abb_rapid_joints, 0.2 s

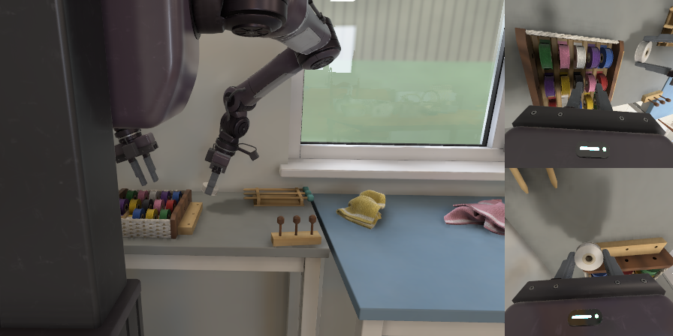R joints 81 31 -113 76 -46 13 49, 541 -103 68, 1 36 -93, -100 2 0, 51. L joints 90 33 -116 96 -46 6 -28, 475 62 113, 0 -34 -94, -1 -94 34, 24. Torso joints 799. Camera -468 -228 411, 96 0 -27, 0 -100 1
T_ROB_R: MoveAbsJ [81.5,30.6,-112.8,75.6,-46.1,13.3,48.9], vmax, fine, tool0;
T_ROB_R: g_MoveTo 50.7;
T_ROB_L: MoveAbsJ [89.7,33.1,-116.3,95.8,-46.0,6.5,-28.2], vmax, fine, tool0;
T_ROB_L: g_MoveTo 24.4;
Set_torso [799.2];

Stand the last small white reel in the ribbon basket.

T_ROB_R: MoveAbsJ [79.3,36.4,-109.4,80.3,-41.5,16.4,47.6], vmax, fine, tool0;
T_ROB_R: g_MoveTo 41.2;
T_ROB_L: MoveAbsJ [86.3,33.8,-113.0,93.1,-39.8,10.5,-30.4], vmax, fine, tool0;
